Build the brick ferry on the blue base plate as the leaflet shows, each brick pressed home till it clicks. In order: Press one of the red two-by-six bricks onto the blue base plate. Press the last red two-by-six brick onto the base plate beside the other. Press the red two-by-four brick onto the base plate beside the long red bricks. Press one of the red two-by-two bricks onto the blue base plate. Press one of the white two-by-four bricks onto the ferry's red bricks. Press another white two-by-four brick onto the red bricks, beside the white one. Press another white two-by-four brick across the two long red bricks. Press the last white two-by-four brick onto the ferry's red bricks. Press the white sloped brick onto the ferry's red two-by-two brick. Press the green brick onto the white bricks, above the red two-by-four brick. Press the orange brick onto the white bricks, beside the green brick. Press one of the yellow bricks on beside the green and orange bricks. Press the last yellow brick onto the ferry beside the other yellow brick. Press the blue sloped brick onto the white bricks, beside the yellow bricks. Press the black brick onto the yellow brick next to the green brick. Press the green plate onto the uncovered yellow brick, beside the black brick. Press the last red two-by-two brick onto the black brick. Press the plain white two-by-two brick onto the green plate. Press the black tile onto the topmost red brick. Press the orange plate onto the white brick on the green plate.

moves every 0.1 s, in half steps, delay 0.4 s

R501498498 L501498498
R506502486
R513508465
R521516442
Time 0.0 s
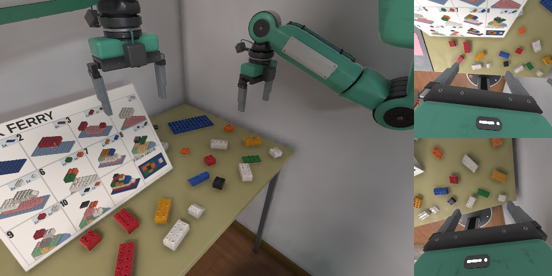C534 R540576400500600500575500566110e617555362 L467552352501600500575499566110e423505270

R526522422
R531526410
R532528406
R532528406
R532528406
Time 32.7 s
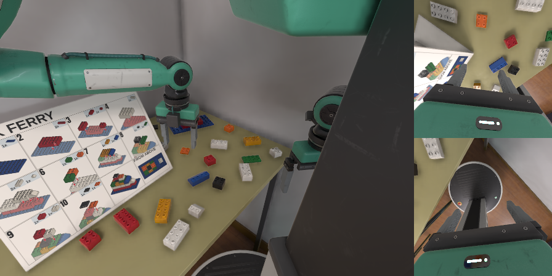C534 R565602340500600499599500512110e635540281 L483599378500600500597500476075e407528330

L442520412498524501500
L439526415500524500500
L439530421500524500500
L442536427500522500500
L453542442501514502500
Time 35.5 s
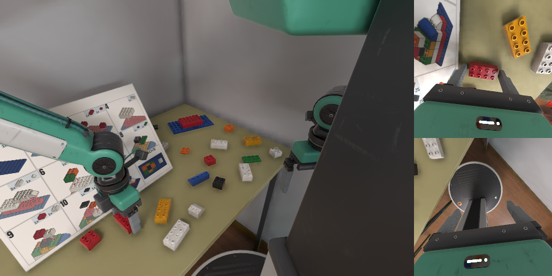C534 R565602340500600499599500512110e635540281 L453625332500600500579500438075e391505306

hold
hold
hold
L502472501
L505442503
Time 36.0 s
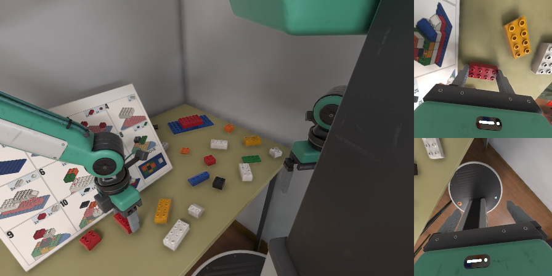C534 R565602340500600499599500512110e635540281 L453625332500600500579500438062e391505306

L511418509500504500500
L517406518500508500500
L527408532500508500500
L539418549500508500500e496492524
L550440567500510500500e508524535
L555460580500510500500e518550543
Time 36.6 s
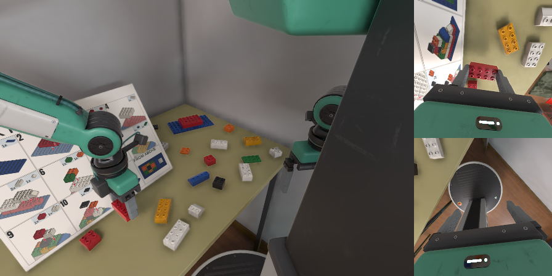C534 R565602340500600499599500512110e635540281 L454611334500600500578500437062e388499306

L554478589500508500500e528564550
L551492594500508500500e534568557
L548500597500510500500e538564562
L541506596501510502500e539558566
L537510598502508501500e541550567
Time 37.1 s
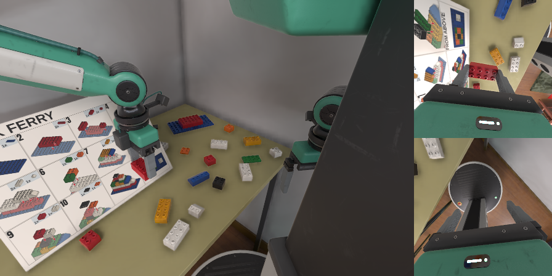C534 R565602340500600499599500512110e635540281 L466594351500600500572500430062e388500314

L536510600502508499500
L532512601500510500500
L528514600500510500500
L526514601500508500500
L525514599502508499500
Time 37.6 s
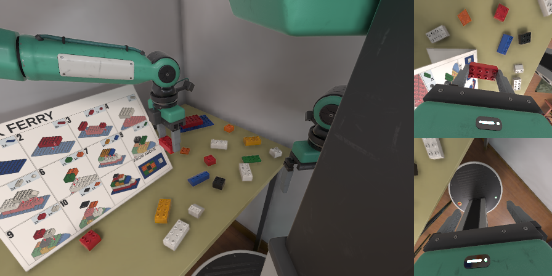C534 R565602340500600499599500512110e635540281 L477596378500600500566500424062e398517331

L525516599502510499500
L523516599502510499500
L524514601502508499500
L524514601501508502500
L524514601501508502500
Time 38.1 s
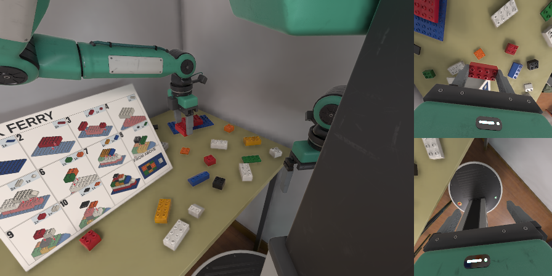C534 R565602341500600499599500512110e635540281 L485600407500600500558500419062e411525350

L526514601502510499500
L527516598502510499500e569492568
L525516599502508499500
L527518596502508499500
L526524588502508501500
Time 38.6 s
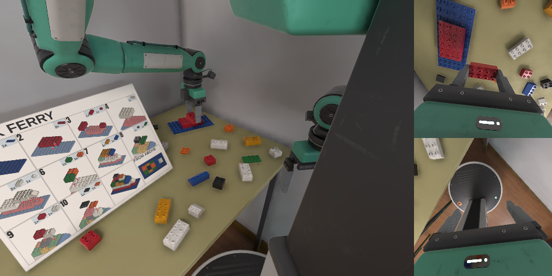C534 R565602341500600499599500512110e635540281 L492605435500600499551499414062e427528368

L523532566502506501500
L513534540
L504522515
hold
hold
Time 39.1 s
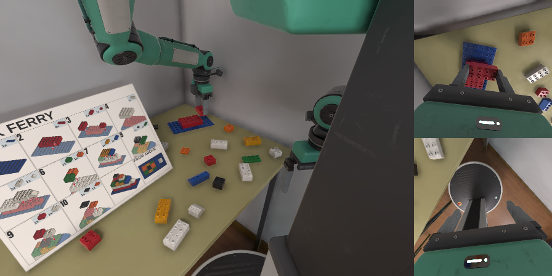C534 R565602341500600499599500512110e635539281 L499611462500600500544500410062e449526386

L499498498
hold
L502506499
L503516497
L503524495
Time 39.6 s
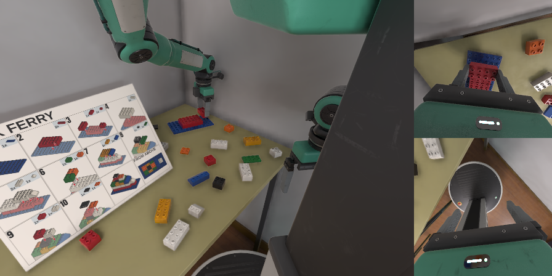C534 R565602340500600499599500512110e635539281 L500616465500600500543500410062e458525389

L499524496
L497516497500500500500
L499508498
L499502498
hold
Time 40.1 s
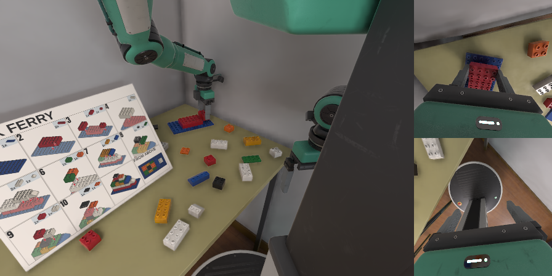C534 R565602341500600499599500512110e635539281 L501620465500600500543500410062e461526389

hold
hold
hold
L499498496
hold
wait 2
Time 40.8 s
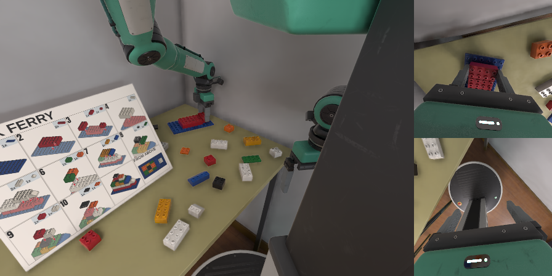C534 R565602340500600499599500512110e635539281 L500622465500600500543500410062e463527389

hold
L499500498
hold
L500500500
L499502498
L499502498
L499508496
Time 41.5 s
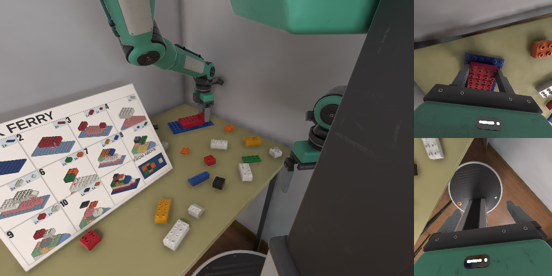C534 R565602341500600499599500512110e635539281 L500622465500600500543500410062e463527389

L499516496
L498522494
L498530494
hold
hold
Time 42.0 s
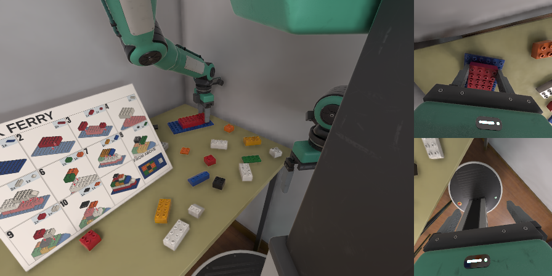C534 R565602340500600499599500512110e635539281 L500623465500600500543500410062e463527389

hold
L498510494
L499500496498500501512
L499498498
hold
hold
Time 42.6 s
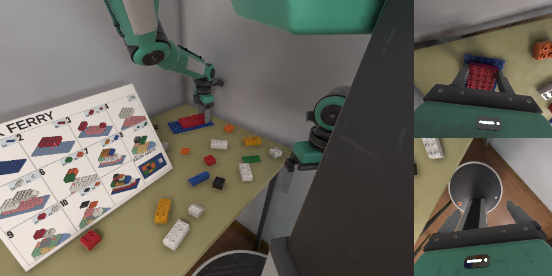C534 R565603340500600500599500512110e635540281 L500624465500600501543501410062e465527390

L499492496
L498470494
L498442492502502499473
L493418483502508501500e426482494
L489408468501514502500e417476492
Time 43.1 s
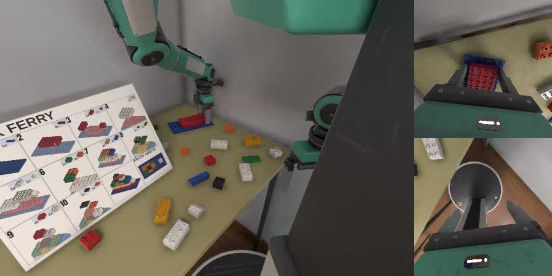C534 R565602341500600499599500512110e635540281 L500624465500600500543500410074e465527390

L485416444501516502500
L479432425501518502500
L474456407499518504500
L472476398499518504500
L473494393499518504500
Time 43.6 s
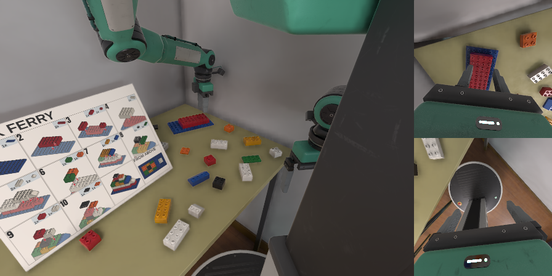C534 R565602341500600499599500512110e635539281 L499607461499600501538501408047e449524387

L473504393501518502500
L472508392501518502500
L473510393499518504500
L475508395499518504500
L475508395499518504500e452486447
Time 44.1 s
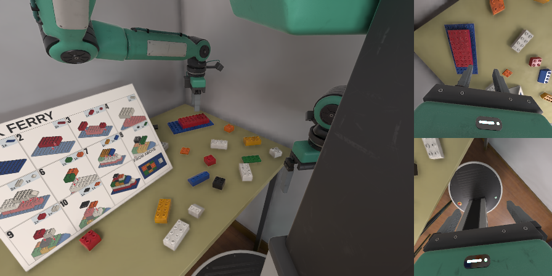C534 R565602340500600499599500512110e635540281 L492596437496600503522504402047e426522374

L473508393499518504500e455482448
L473508395499518504500
L473508395499518504500
L471508396499518504500
L469508396501518504500
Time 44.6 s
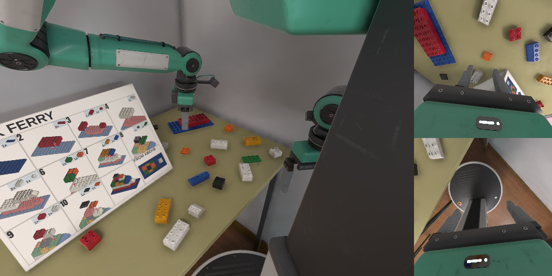C534 R565602340500600499599500512110e635540281 L484599407493600505504505400047e411521358

L467508397499518504500
L463508398499518504500
L462508399499518504500
L458508400499518504500
L454510403499518504500
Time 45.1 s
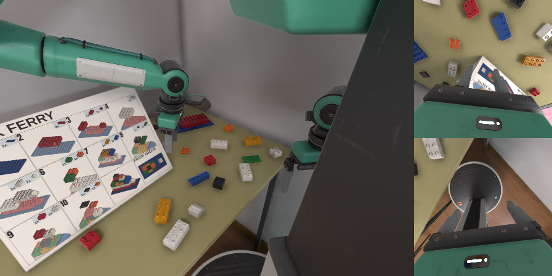C534 R565602340500600499599500512110e635540281 L475601379490599506487505401047e400516341

L449512406499518504500
L444514410499516504500
L439516413500516506500
L434518419500518506500
L429520424497518505500
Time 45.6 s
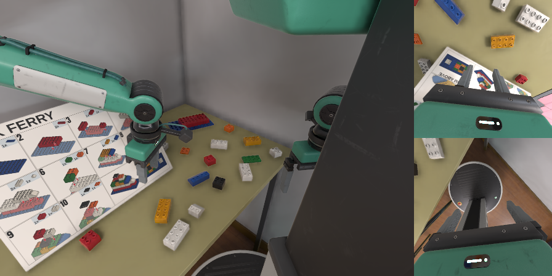C534 R565602340500600499599500512110e635540281 L464604351487599508469504405047e391506325

L429524430497516505500
L439528446499512504500e490474488
L454528463501506502500
L477516484
L494504493
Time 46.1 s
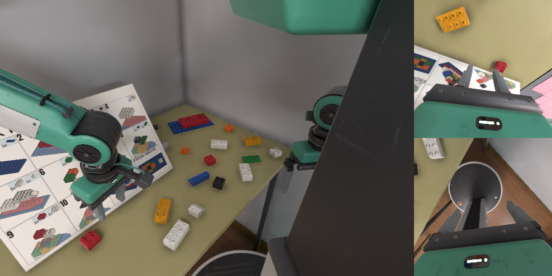C534 R565602340500600499599500512110e635540281 L445609328484598510454501411047e385494313

hold
hold
hold
hold
L503500503
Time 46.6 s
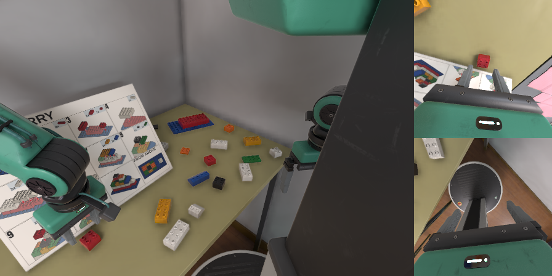C534 R565602340500600499599500512110e635540281 L435615319483598510449500414047e384490311

hold
L502498501
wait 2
L502516499
L501532498
L501536498
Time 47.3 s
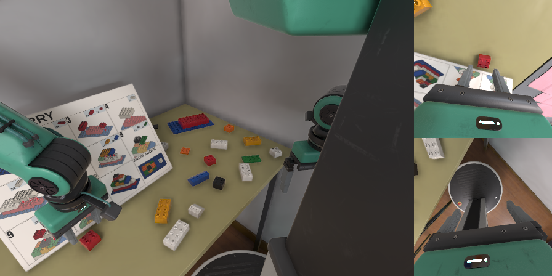C534 R565602340500600499599500512110e635540281 L435615319483598510449500414047e384490311

L502532499
L504524499
L502512499
L502504499
hold
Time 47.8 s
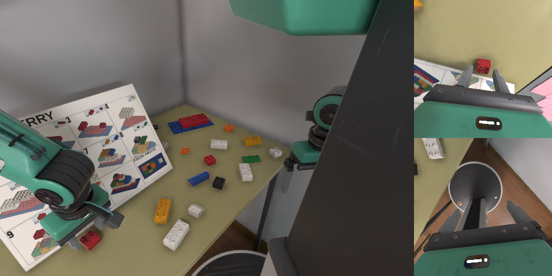C534 R565602340500600499599500512110e635540281 L435622319483598510449500414047e386495312

hold
L502498499500500500468
hold
hold
hold
hold
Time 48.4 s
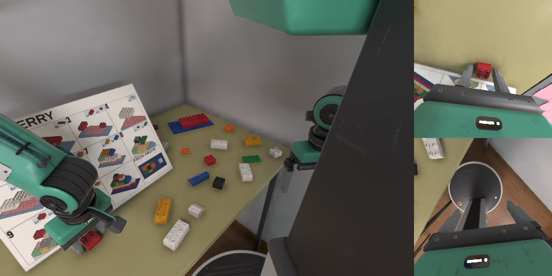C534 R565602340500600499599500512110e635540281 L435625319483598510449500414047e387498312

hold
L502472501
L505444503
L511424509500494500500
L519412517500486500500
L532414535500484500500
L545428552500482500500
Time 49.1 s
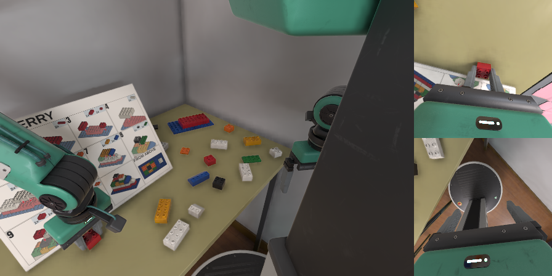C534 R565602340500600499599500512110e635540281 L436622319483598510449500414030e386496312

L556452566501482502500
L561472577501482502500
L564486582500482500500e521562552
L564494582500482500500
L560498583500482500500
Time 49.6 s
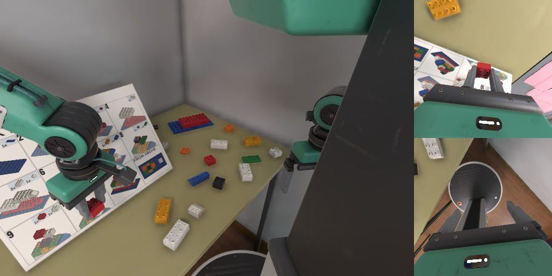C534 R565602340500600499599500512110e635540281 L442601326482598508459500409030e383486311

L559498585500480500500
L557496586500482500500
L555496586502482499500
L552498589502482499500
L550498590500482500500
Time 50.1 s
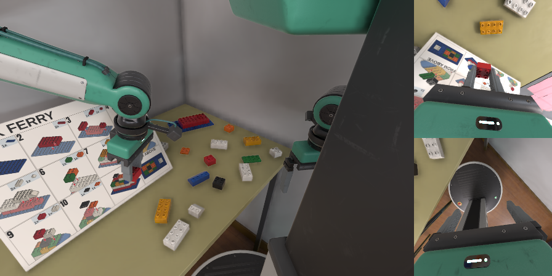C534 R565602340500600499599500512110e635540281 L459597349481598505476500403030e389502324

L544498592500482500500e546534568
L539498595502482501500
L533500597502482499500
L529500596500482500500
L521502598500482500500
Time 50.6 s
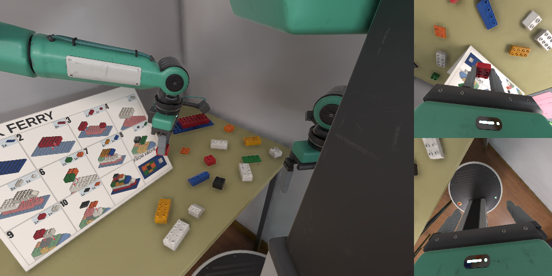C534 R565602340500600499599500512110e635540281 L474597374481598501493500400030e401517341

L513502600502482499500
L502506599502482499500
L492508598500482500500
L484510598501482502500
L479514597502482501500
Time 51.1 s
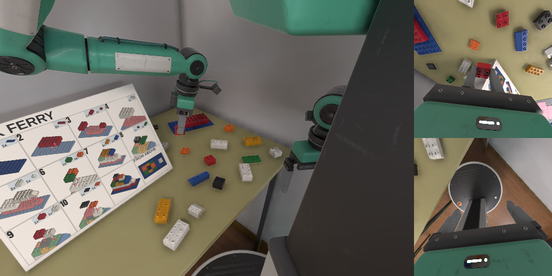C534 R565602340500600499599500512110e635540281 L482597401480598497511499401030e414523358

L474520594502482499500
L469526590502482499500
L465536582502482499500
L466546572502484501500
L476548548502490501500
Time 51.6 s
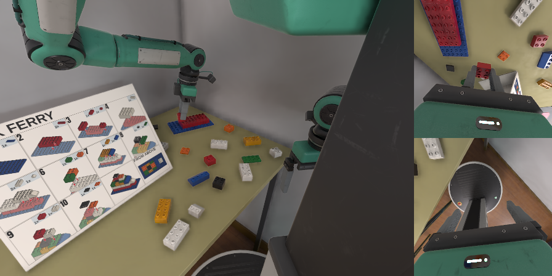C534 R565602341500600499599500512110e635540281 L480600429481598494528499404030e424524370

L486544525e531504516
L493528506e517502508
Le505500503
hold
L501498498500498500500
